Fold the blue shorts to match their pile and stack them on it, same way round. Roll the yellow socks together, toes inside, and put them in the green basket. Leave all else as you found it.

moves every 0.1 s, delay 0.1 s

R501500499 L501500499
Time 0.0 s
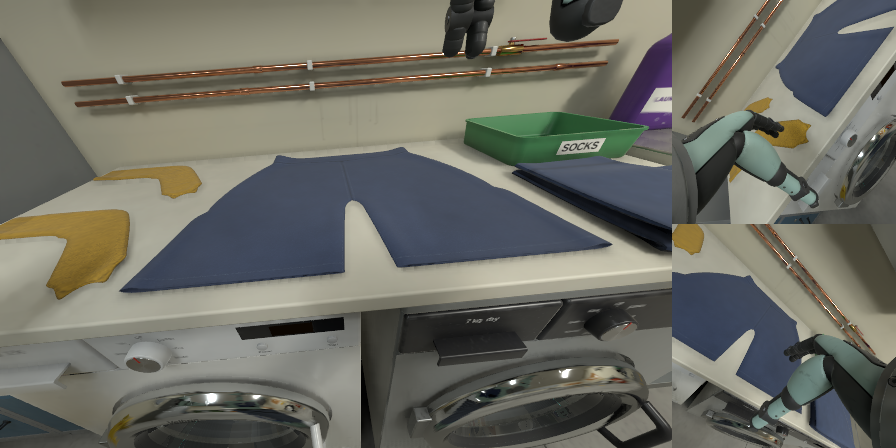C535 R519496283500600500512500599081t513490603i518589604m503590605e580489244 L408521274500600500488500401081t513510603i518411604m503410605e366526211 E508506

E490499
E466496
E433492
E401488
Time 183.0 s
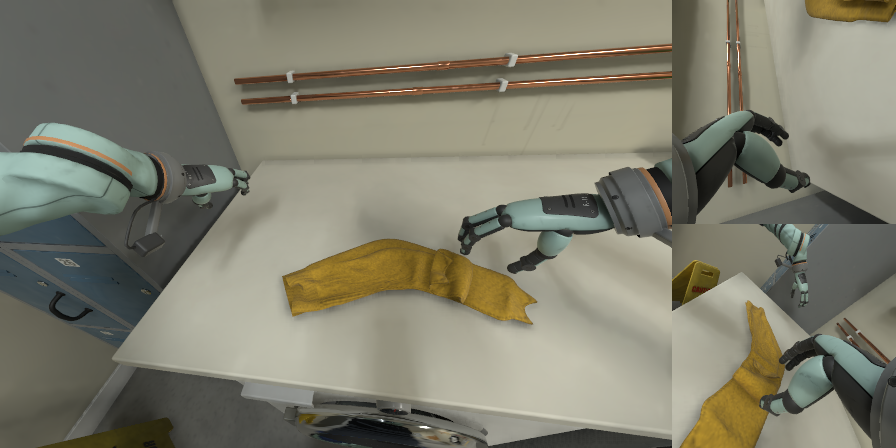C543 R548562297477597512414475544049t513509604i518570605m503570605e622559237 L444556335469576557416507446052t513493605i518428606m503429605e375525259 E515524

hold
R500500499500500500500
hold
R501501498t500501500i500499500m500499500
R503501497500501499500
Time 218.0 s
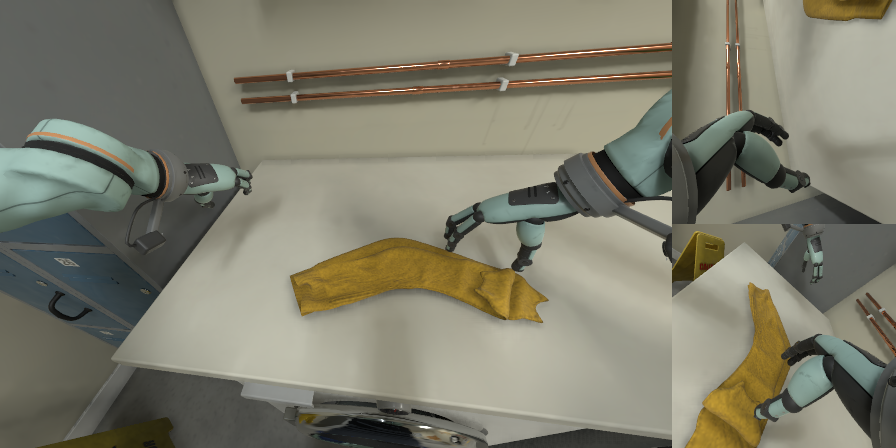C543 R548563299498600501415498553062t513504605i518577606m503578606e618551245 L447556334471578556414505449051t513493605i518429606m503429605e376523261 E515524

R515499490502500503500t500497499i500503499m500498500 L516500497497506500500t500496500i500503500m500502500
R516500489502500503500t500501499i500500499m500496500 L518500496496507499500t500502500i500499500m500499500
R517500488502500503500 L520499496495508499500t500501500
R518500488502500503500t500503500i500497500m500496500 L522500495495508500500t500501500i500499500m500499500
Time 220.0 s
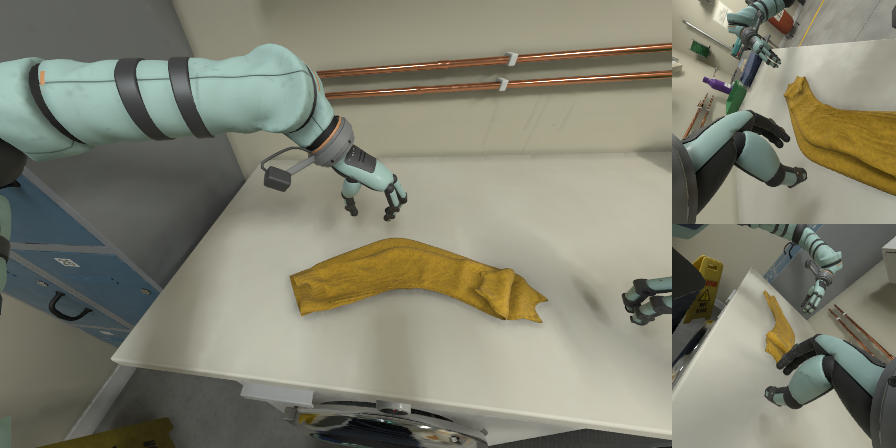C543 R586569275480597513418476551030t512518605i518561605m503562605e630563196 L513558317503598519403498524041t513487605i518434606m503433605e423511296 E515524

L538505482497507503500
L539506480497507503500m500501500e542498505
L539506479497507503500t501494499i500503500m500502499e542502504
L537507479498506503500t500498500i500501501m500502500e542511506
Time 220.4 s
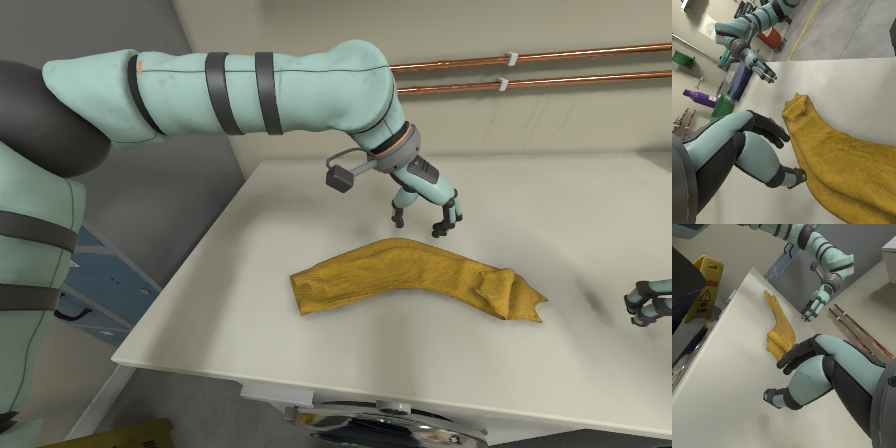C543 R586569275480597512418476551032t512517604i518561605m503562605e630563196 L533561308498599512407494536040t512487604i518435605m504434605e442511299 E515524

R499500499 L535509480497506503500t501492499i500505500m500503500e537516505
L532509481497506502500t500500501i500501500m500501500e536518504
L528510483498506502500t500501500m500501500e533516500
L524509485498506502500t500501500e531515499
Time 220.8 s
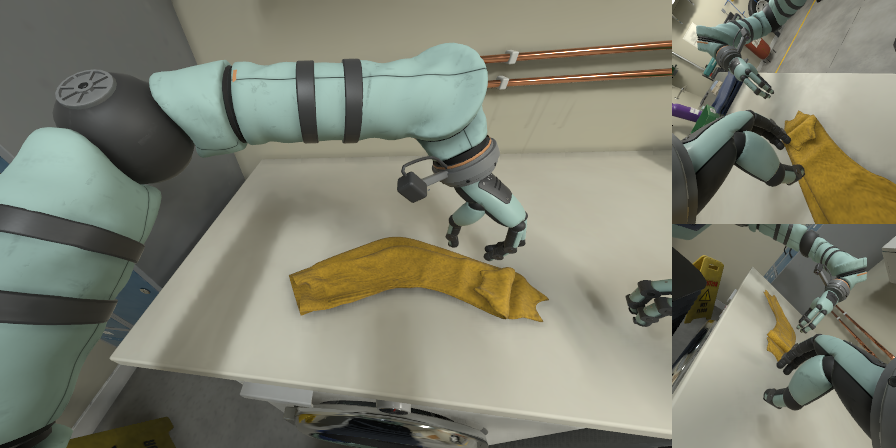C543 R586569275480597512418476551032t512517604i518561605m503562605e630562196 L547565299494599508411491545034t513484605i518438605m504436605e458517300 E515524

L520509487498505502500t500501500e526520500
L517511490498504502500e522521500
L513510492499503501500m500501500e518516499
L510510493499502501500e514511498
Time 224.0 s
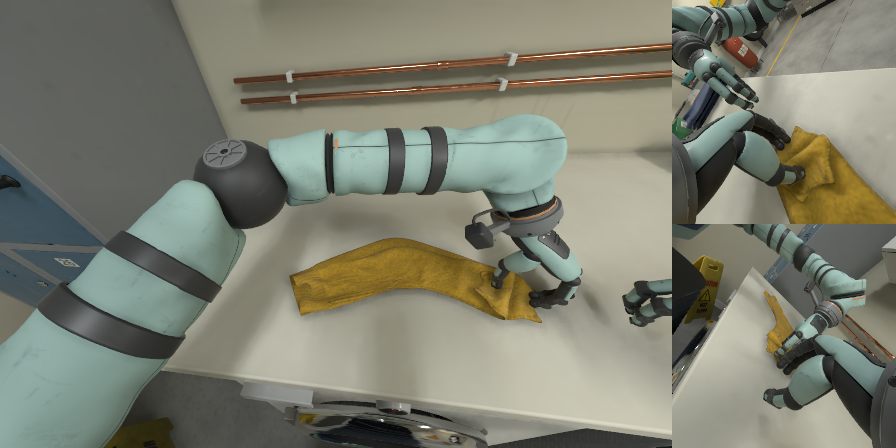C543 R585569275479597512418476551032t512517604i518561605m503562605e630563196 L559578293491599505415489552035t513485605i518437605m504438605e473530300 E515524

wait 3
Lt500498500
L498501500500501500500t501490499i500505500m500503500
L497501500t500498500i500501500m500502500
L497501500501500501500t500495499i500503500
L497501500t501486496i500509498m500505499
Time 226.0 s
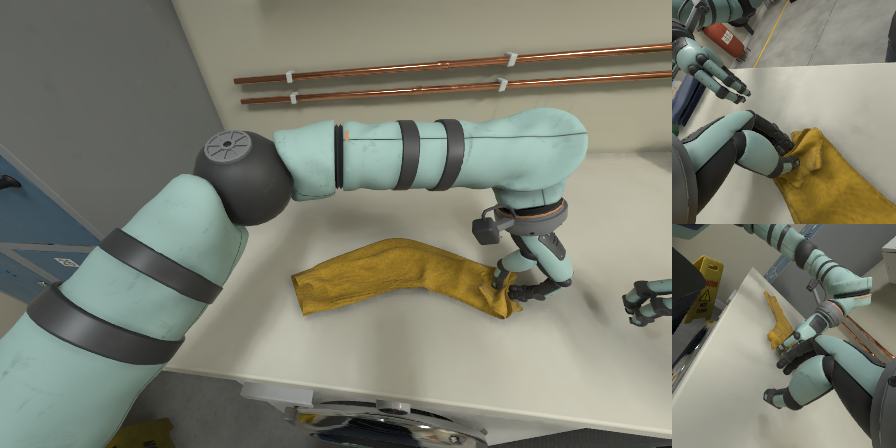C543 R585569276479597512418476551032t512517604i518561605m503562605e630563196 L556578295480597512418476552008t513471604i518451605m504450605e475527298 E515524

Lt500499500i500502500m500502500
Lt500497500i500504500m500504500
Lt500503500i500504500m500504500
Lt500502500i500505500m500505500
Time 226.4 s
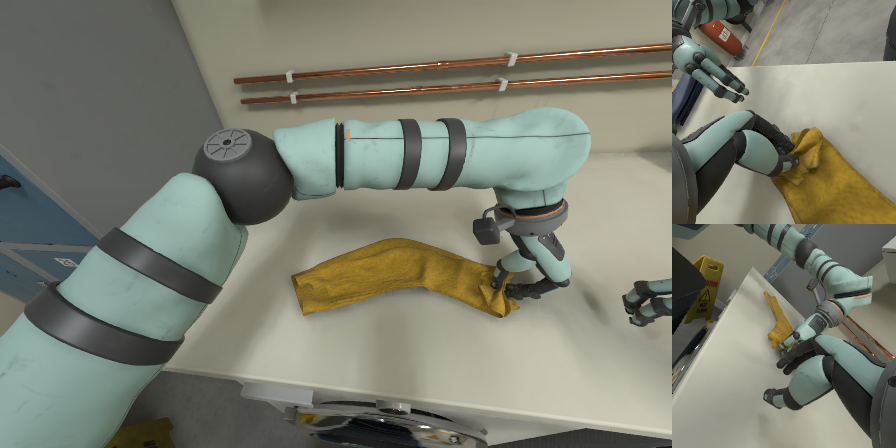C543 R585569275479597512418476551032t512517604i518561605m503562605e630563196 L556578295479597513418475551004t513470604i518454606m504453605e475527297 E515524

Li500506499m500505500
Li500506499m500505500
L498501500i500506499m500506500
L498502500t500499500m500506500
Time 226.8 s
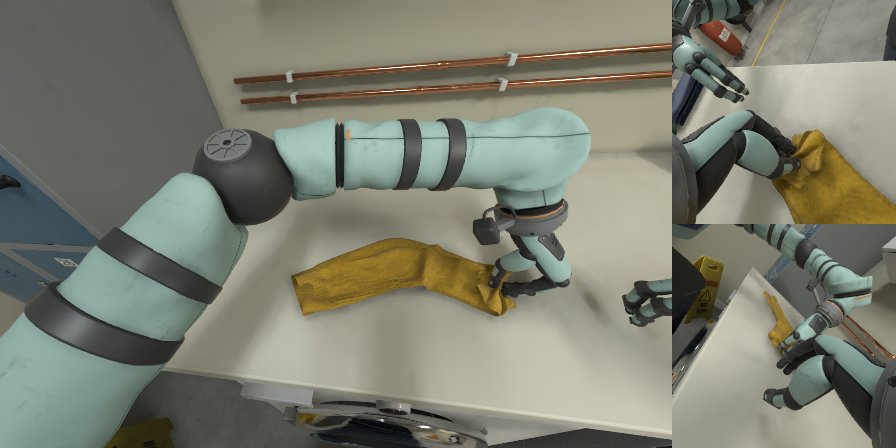C543 R585569275479597512418476551032t512517604i518561605m503562605e630563196 L556578295479597513418475552003t513474605i518458605m504458606e475527298 E515524

Lt501484495i499509496m500505497
L499501499t503469487i497517491m501508494
Lt505460478i496523486m501511491
hold
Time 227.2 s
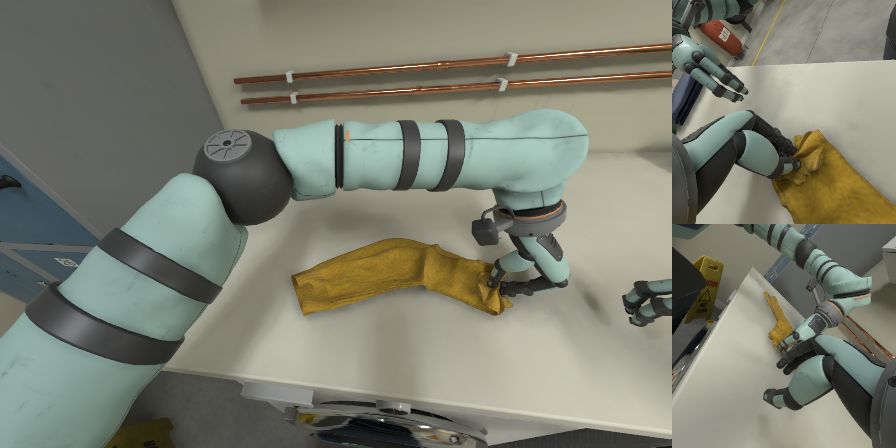C543 R585569275479597512418476551032t512517604i518561605m503562605e630563196 L556578295479597513418475551001t513473605i518459605m506459605e475527298 E515524

hold
Li496524485
Li496525485m501513492
L498500500499500499500t505462478
L497498500498500497500
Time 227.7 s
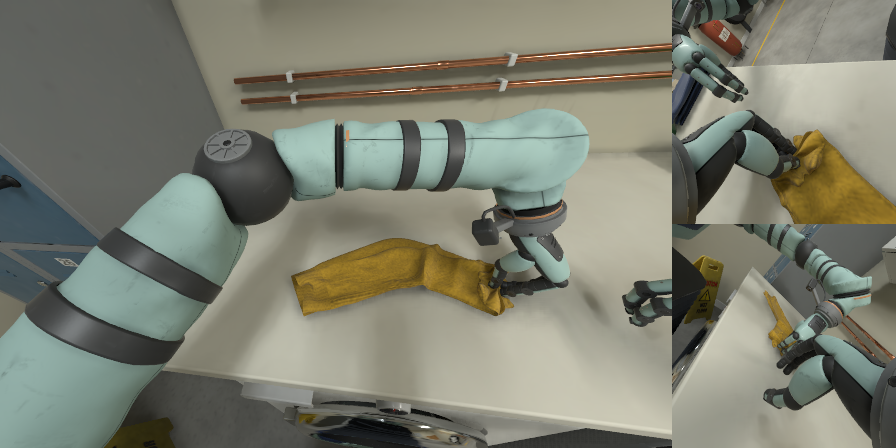C543 R585569275479597512418476551032t512517604i518561605m503562605e630563196 L556578295480597513418476552000t513472604i518459605m503459605e475527298 E515524

L495495501497500495500t505461478
L494493502496500494500i496525484m502514492
R498500500 L493492502495500492500
R496500501 L492492502495500491500i496526484
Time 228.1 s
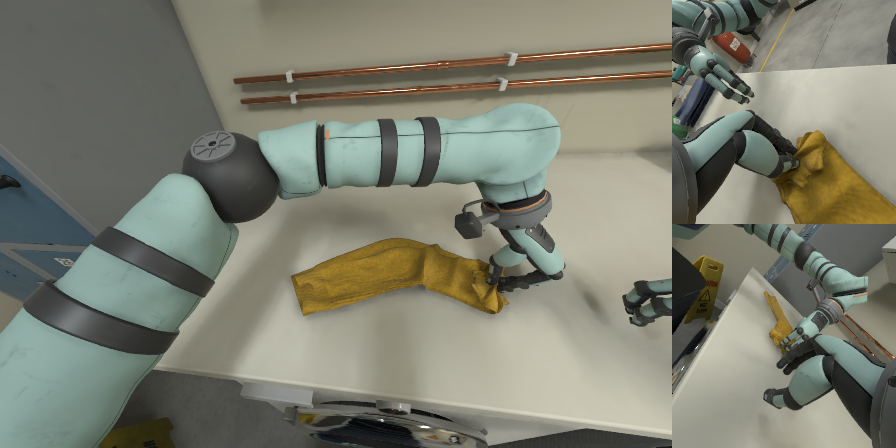C543 R585569276479597512418476551032t512517604i518561605m503562605e630563196 L554575296489599507416487553000t513472605i518459605m503460605e468528301 E515524

R494501502501500500500 L491493503494500490500
R493502503501500501500m500499500 L491494503493500490500
R492502504 L492496503493500490500
R491503505t500501500 L492497503494500489500
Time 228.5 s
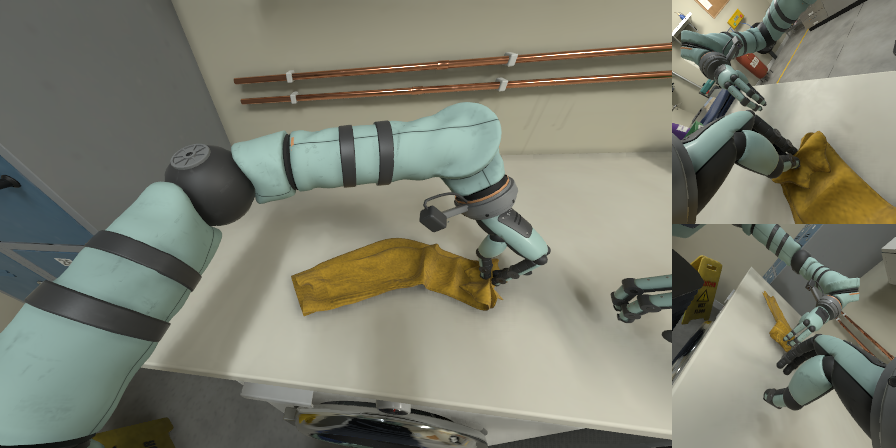C543 R583570277479597513418475551032t512517604i518561605m503561605e630563198 L551573297504600497415505553000t513472604i518459605m503460606e459534305 E515524

R490503505501500501500 L492497504494500489500
R490502505 L493497504493500490500
R491502505 L493498503493500490500
R491503505501500501500i500499500 L493499503493500490500
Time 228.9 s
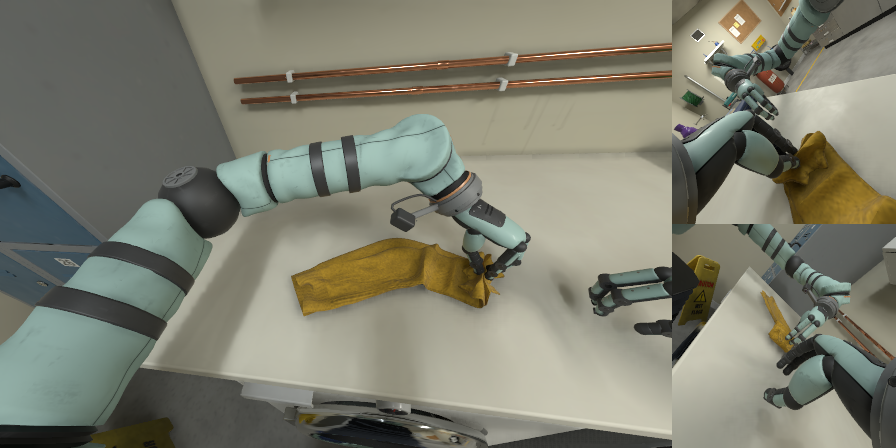C543 R579571280478596514418474551031t512518604i518561605m503561605e630564201 L549572298520597487418524552000t513472604i518459605m503460606e451542307 E515524

R490503505 L493500504493500489500e484518502
R490503505501500501500 L493500504494500489500e485522502
R491503505 L492501503494500490500e487527500
R491503505501500501500t500501500m500499500 L493502503493500490500e489531499
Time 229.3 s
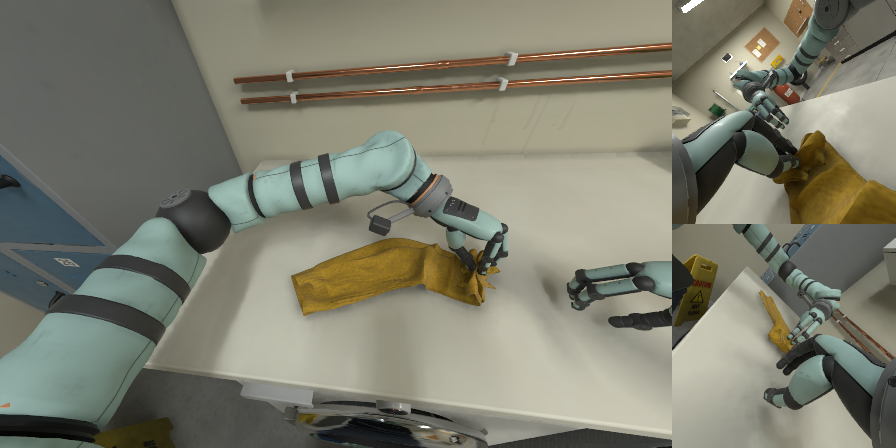C543 R575573283476596515418472551030t512518604i518560605m503561605e629565204 L547571300535591478423542548000t513471604i518459605m503459606e444551308 E515524

R490502504 L493501503493500490500e491533497
R490503505 L493503503494500490500e493536495
R491502506501500501500 L493503504494500489500
R491503505 L493504503494500490500
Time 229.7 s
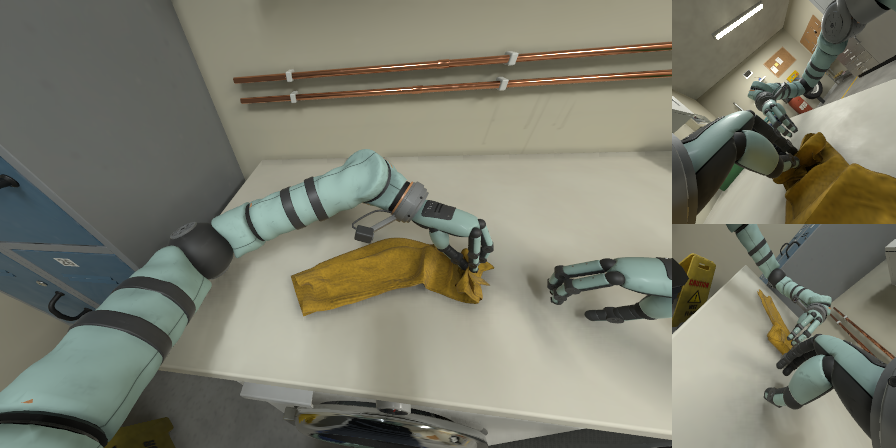C543 R571574285475596516419470550029t513519604i518560605m503560605e629567208 L544572301549581469431558543000t513471604i518459605m503459606e441566306 E515524

R491503504501500501500 L494504502494500491500e497528492
R500500498500500500500 L499500499500500500500
hold
hold
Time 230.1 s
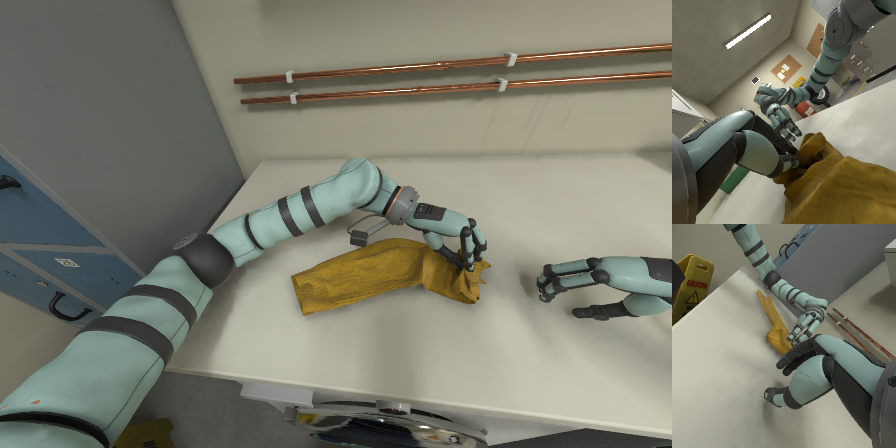C543 R570574286475595516419470550029t513519604i518560605m503560605e629567208 L544572302551580469432560542000t513471604i518459605m503459606e440567306 E515524

hold
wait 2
Le499496501
hold
Le499493501
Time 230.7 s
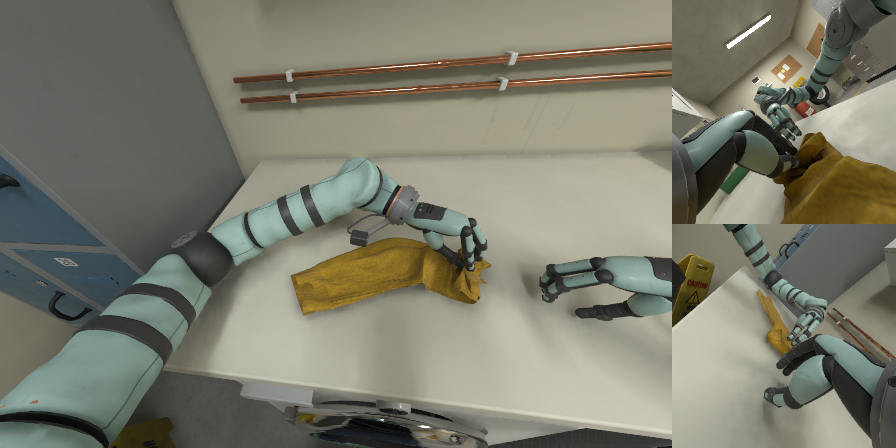C543 R570574286475595516419470550029t513519604i518560605m503560605e629567208 L544572302551580468432560542000t513471604i518459605m503459606e440566306 E515524

hold
hold
hold
hold
hold
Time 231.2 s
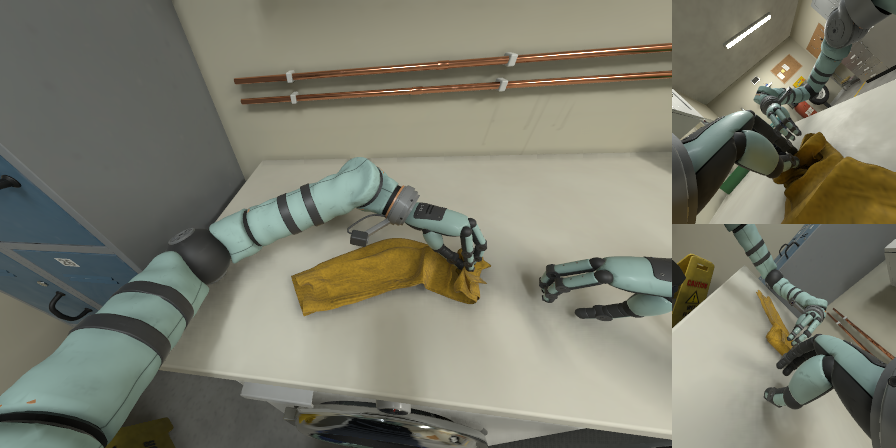C543 R570574286475595516419470550029t513519604i518560605m503560605e629567208 L544572302551580469432560542000t513471604i518459605m503459606e439565306 E515524

Le498491502
Le496480503
Le496477503
Le498478503
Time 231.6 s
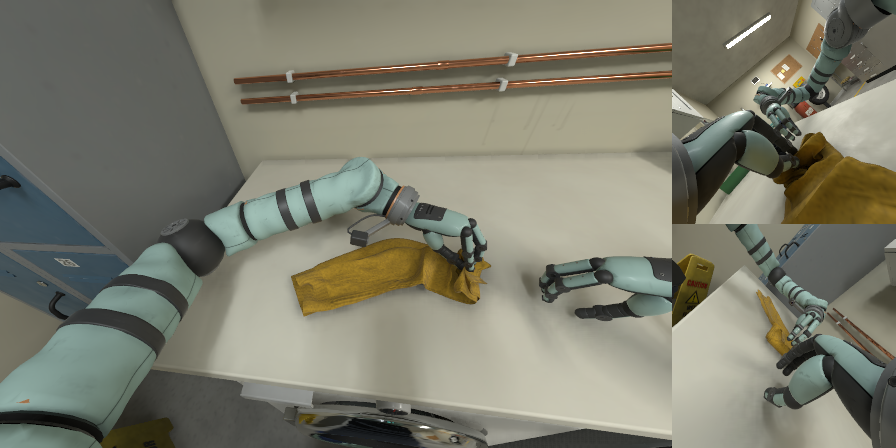C543 R570574286475595516419470550029t513519604i518560605m503560605e629567208 L544572302551580468432560542000t513471604i518459605m503459606e438558308 E515524

hold
hold
hold
hold
hold
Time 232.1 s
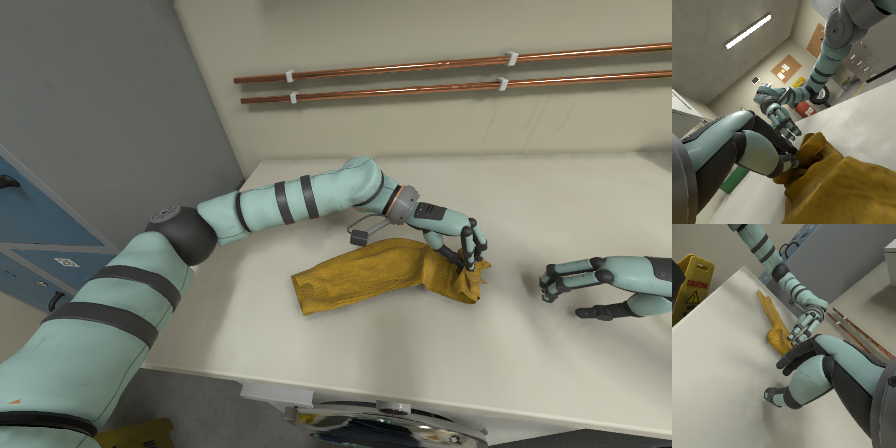C543 R570574286475595516419470550029t513519604i518560605m503560605e629567208 L544572302551580469432560542000t513471604i518459605m503459606e438555308 E515524

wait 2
Re501492499
Re504475494
Re505463491
Re503460492
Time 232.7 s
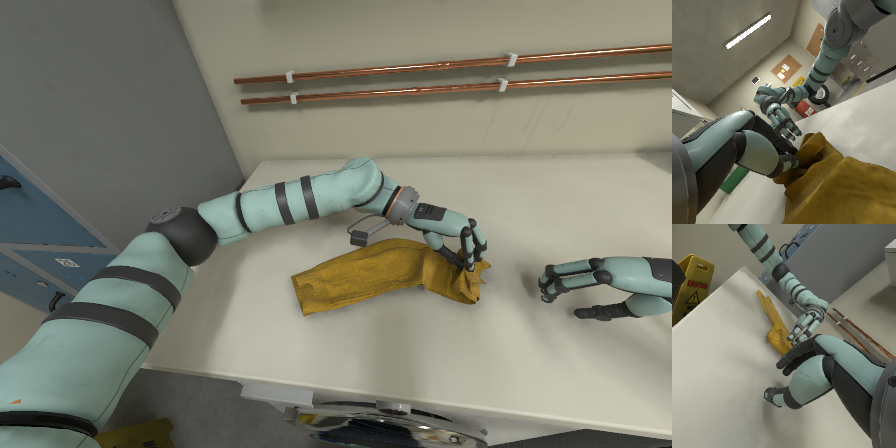C543 R570574286475595516419470550029t513519604i518560605m503560605e630558206 L544572302551580469432560542000t513471604i518459605m503459606e438555308 E515524

Re501462493
Re499468496
hold
hold
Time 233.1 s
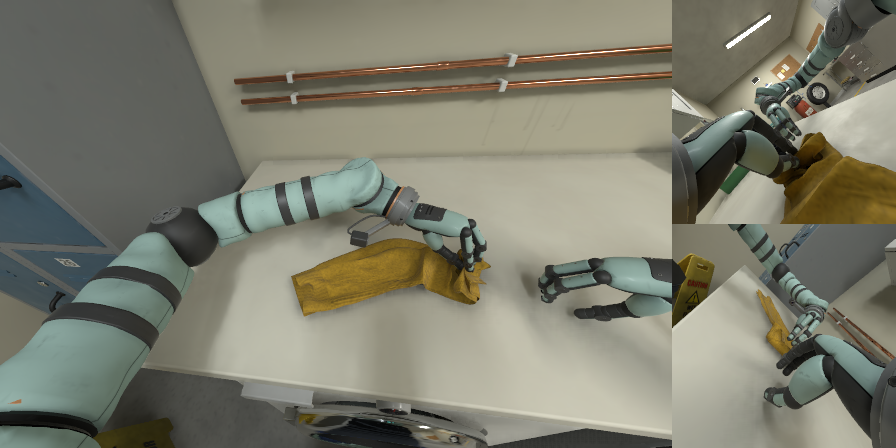C543 R570574286475595516419470550029t513519604i518560605m503560605e630545203 L544572302551580468432560542000t513471604i518459605m503459606e438555308 E515524

hold
R497500501t500501500i500499500
R493501504501500501500t501508498i500495499m500497499
R490502505501500502500t500503500i500498500m500499500
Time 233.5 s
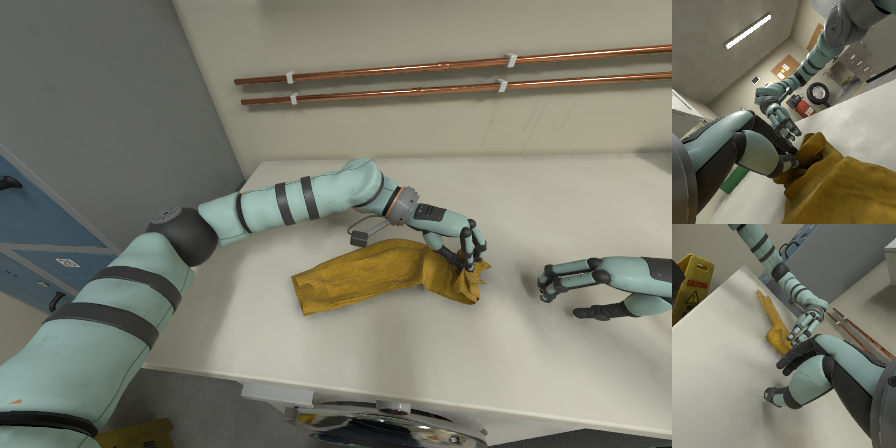C543 R569575287474595517419469550027t513520604i518559605m503559605e631547205 L544572302551580469432560542000t513471604i518459605m503459606e438555308 E515524

R489503506501500502500t501512497i500492498m500495499
R488502507502500503500t500498501i500500501m500499501
R488502508502500503500t500505499i500496499m500498499
R488503508502500502500t501513496i500491497m500495498
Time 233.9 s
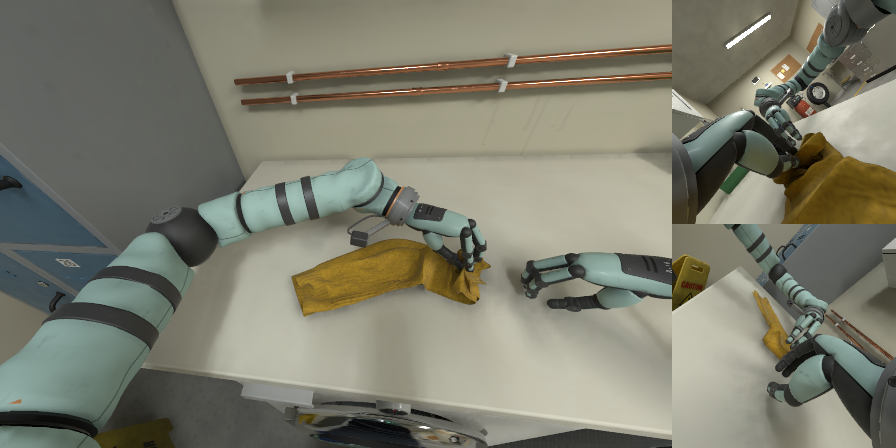C543 R564576290471594518420466549017t513526603i518555605m504557605e630552210 L544572302551580469432560542000t513471604i518459605m503459606e438555308 E515524

R488503507502500502500t500499501i500499500m500499500
R487502507502501503500t500505499i500496500m500497500
R488502507501501503500t499492503i500505503m500501502e498506511
R490502505501500502500t500500501i500501500m500500501
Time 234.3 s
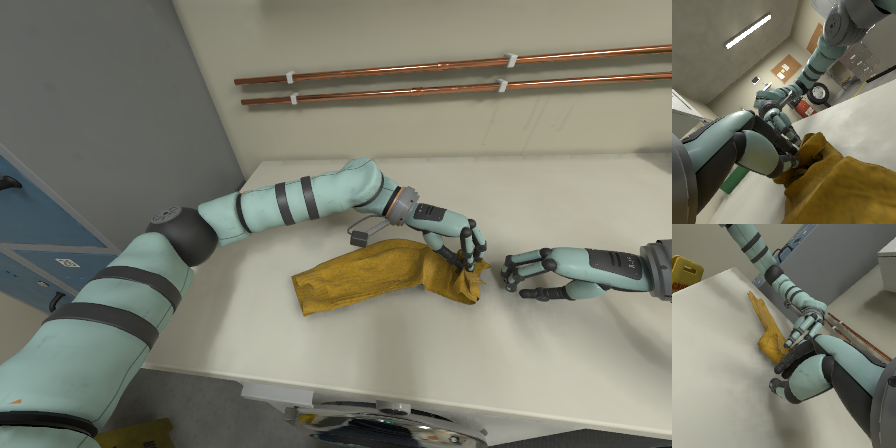C543 R559577294467592521422461549010t513530603i518551604m504554604e630555214 L544572302551580469432560542000t513471604i518459605m503459606e438555308 E515524

R493502504t499495502i500503501m500500501
R496501501501500501500
hold
hold
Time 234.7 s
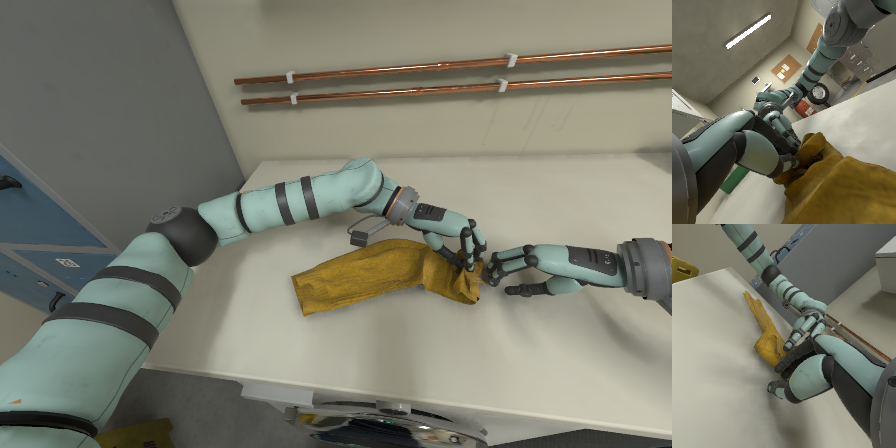C543 R557577296465591522423459548015t513526605i518554605m503554606e629557216 L544572302551580469432560542000t513471604i518459605m503459606e438555308 E515524

hold
hold
hold
R500500499
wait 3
Lt505462479i496526484
Lt504468486i497519490m501510494
Lt501483495i499506496m501501497
Lt500495499i500496500m500495499
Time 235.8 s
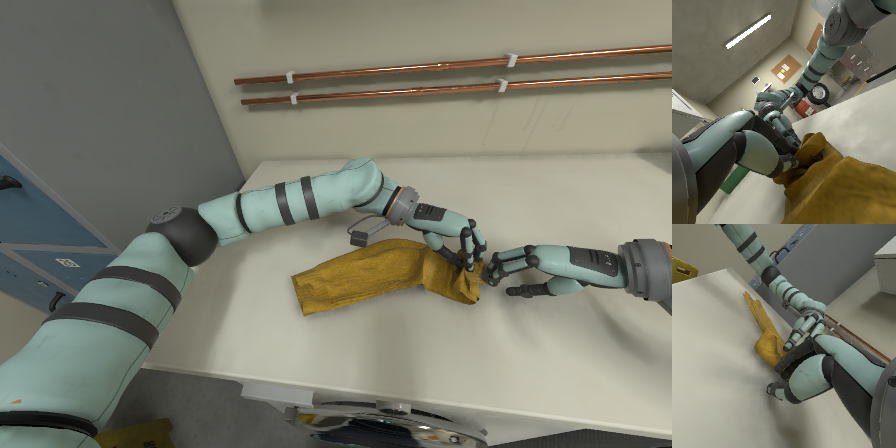C543 R557577295465591522423459548016t512525605i518554605m503554606e629557216 L544572302551580469432560542000t513471605i518458605m504458606e438555308 E515524

Lt500497500i500494500m499495499
Lm499496499
Lt500500499i499496499m499496499
L499501499t499500499i499497499m500497500e501505500
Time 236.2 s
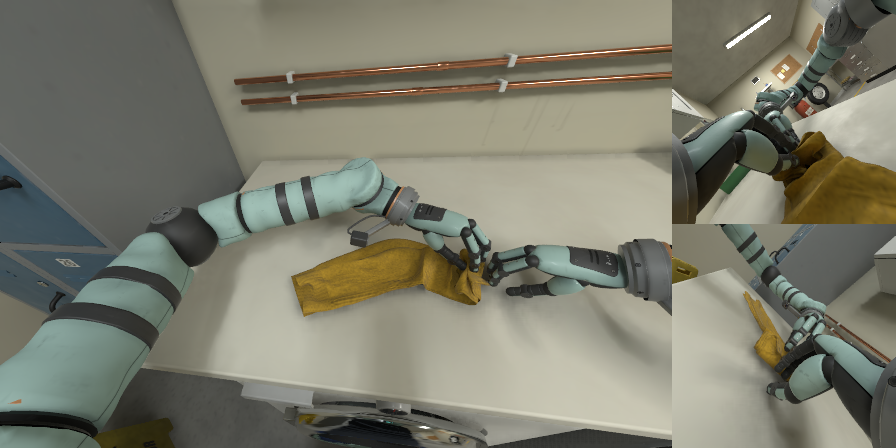C543 R557577295465591522423459548016t512525605i518554605m503554606e629557216 L544572302551580468432560542004t513469605i518452605m503452605e438555308 E515524

L498501500t499502499e500508500
Lt500503500i500498500m501498500e500507500
L498500500t500505500i500497500m500497500
R500500499 L497501500m500497500e499506499
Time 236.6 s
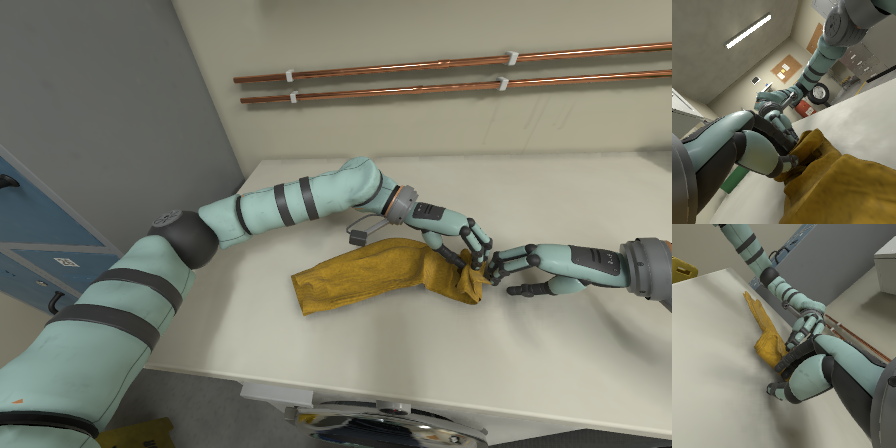C543 R557577295465591522423459548016t512525605i518554606m503554606e629556215 L543572302551580468432560542010t513471604i517449605m504449605e437557307 E515524

L496500501t500504501i500497501m500496501e499507499
L494495502502500502500t500504501i500497501m500496501e499499500
L492491503503500505500t500504500i500497500m500496500e499490501
L490486504504500507500t500504500i500496500m500496500e499485501
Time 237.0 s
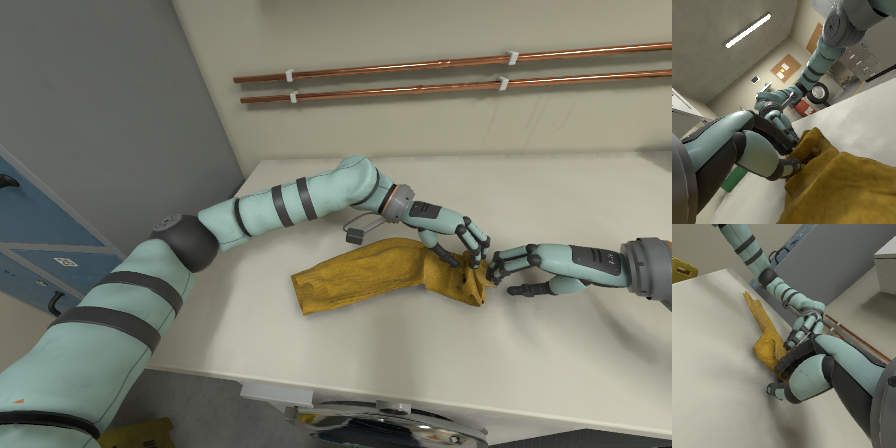C543 R557577295465591522423459548016t512525605i518554605m503554606e629556215 L541570303548582470430557544019t512476605i517446605m503445606e436557308 E515524

L489483506505500508500t500501500i500499500m500499500e499484501
L488484507506498510500t500503500i500497500m500497500e499483501
L488487506506497512500e499481501
L488488506507497512500t500503500i500497500e499477500
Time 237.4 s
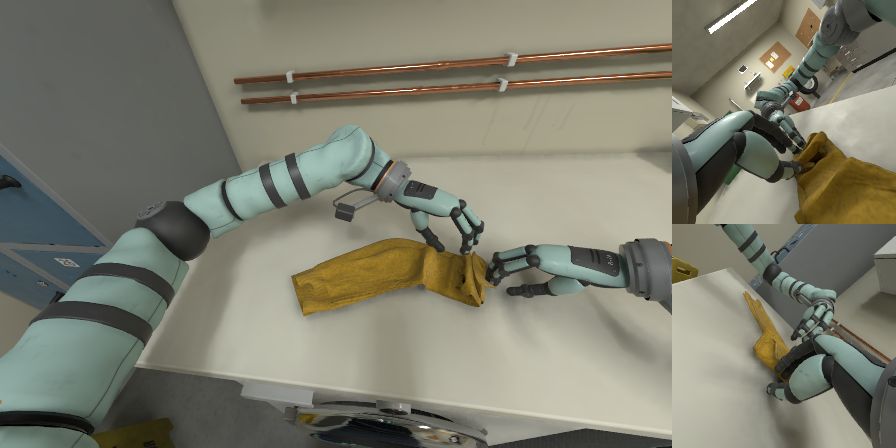C543 R557577295465591522423459548016t512525605i518554606m503554606e629557216 L536564307536591479421541546024t512479605i517443605m503442605e435549308 E515524

L488489506507497512500
L488491505506497511500i500498500m500498500
L489494505505497510500t501502500
L491496504505498508500
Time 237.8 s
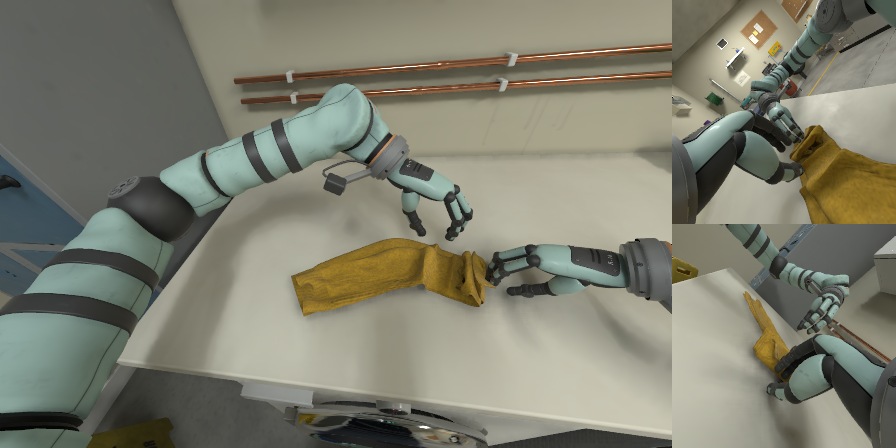C543 R557577295465591522423459548016t512525605i518554605m503554606e629557216 L531560310522597488415525545028t512481605i517440605m503440605e435539307 E515524

L494497503504499505500
L497498501
L498500500500500501500
hold
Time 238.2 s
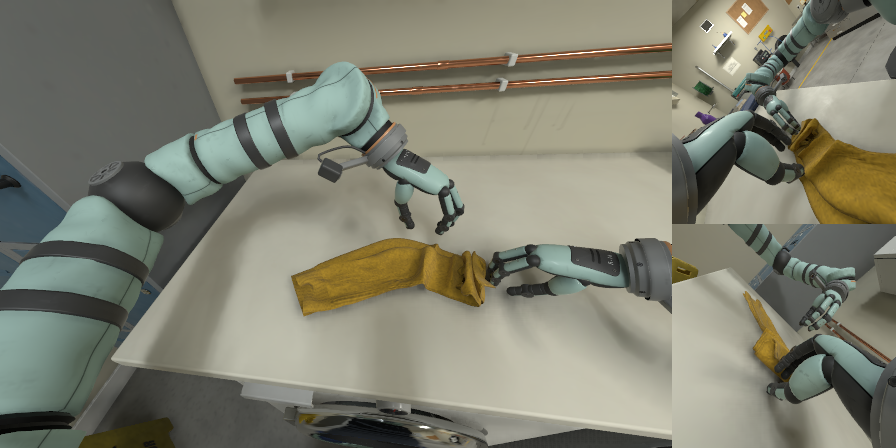C543 R557577295465591522423459548016t512525605i518554605m503554606e629557216 L528559311516598492412518545030t513482605i517440605m503439605e435536307 E515524

hold
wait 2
L500500498
hold
hold
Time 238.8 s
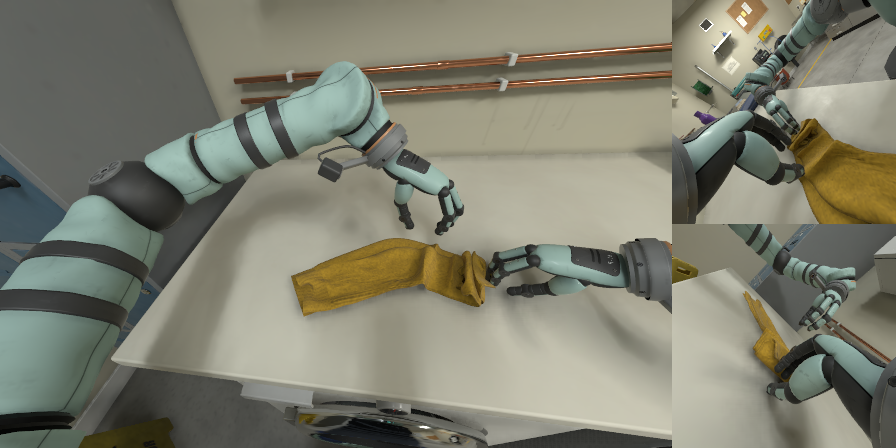C543 R557577295465591522423459548016t512525605i518554606m503554606e629557216 L528559311515598492412517545030t513482605i517440605m503439605e435536307 E515524

L500501499
hold
hold
R494500501
R490500503t500498500i500501500m500501500
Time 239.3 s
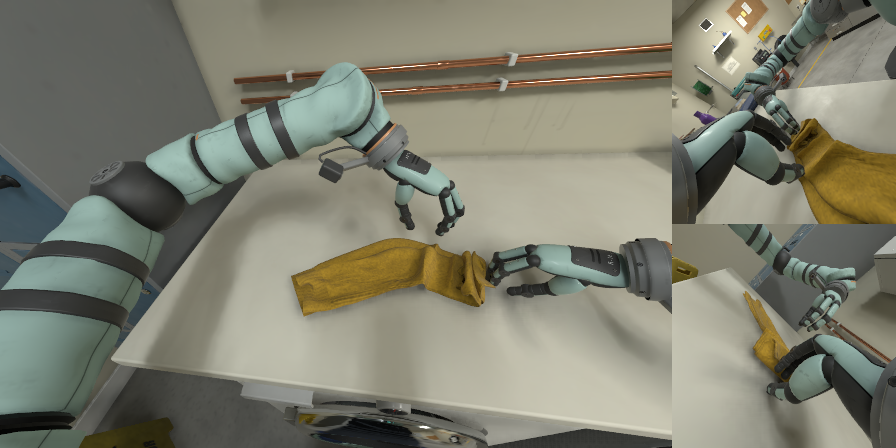C543 R557577296465591522423459548016t512525605i518554605m503554606e629557216 L529560311515598492412517545030t513482605i517440605m503439605e435536307 E515524

R492499503
R495496502
R496494501t500498500i500502500m500502500
R497493500
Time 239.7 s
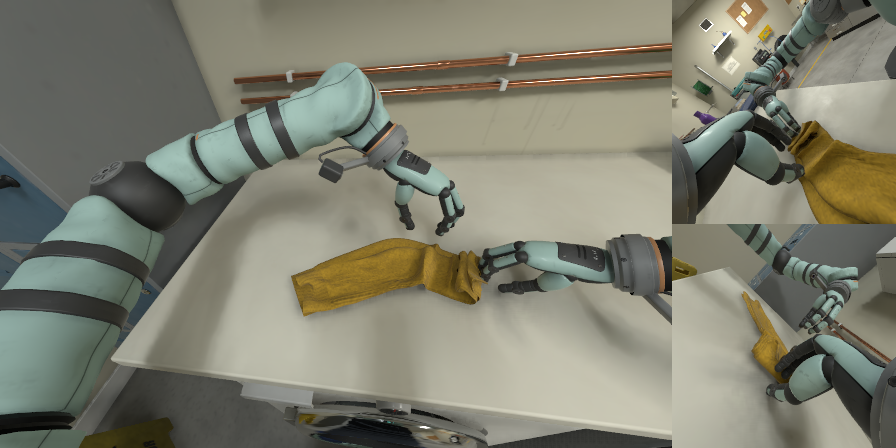C543 R554576297465591522423459548018t512524605i518555606m503555606e629557219 L529560311515598492412517545030t513482605i517440605m503439605e435536307 E515524

R497493500500500499500t500498500i500502500m500503500
R497494501m500501500
R497495501t501497500i500502500m500502500
R498495501500500499500t501498500
